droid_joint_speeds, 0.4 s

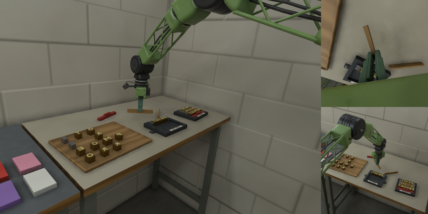R joints 7 67 65 0 48 -55, 1079 -133 51, 0 -1 -100, 74 -67 0, 7. Torso joints 816. Base. Camera 370 531 395, 62 -72 -30, -74 -67 8

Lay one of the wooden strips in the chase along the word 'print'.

[0.06, -0.16, 0.42, 0.00, -0.26, -0.72, 1.00, 0.000, 0.000, 0.000, 0.000]
